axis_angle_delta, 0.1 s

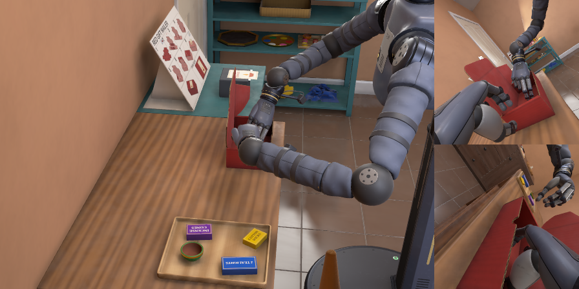R 475 -59 818, 38 5 -92, -1 100 5, 71, tips 13 3 124, 23 88 126, 6 89 126, -10 40 66, -22 39 60. L 475 144 909, 12 -52 -84, -15 83 -54, 26, tips 15 -26 124, 24 -67 125, 6 -67 125, -10 -41 66, -21 -39 60. Base. Camera 360 1553 1763, 13 -85 -51, -99 -15 0

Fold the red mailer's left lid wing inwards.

right position: 0.1 -0.2 -1.2; rotation: -0.76 0.65 -0.01 1.0; gripper: 6.8; thumb: 0.4 0.4 0.1; index: 0.2 0.3 0.0; middle: 0.0 0.0 0.0; ring: 0.0 0.0 0.0; little: 0.0 0.0 -0.1
left position: 1.1 0.2 0.0; rotation: -0.95 -0.12 0.28 8.9; gripper: 2.6; thumb: 0.0 0.0 0.0; middle: 0.0 0.0 0.0; little: 0.0 0.0 0.0
base: 0.0 0.0 0.0
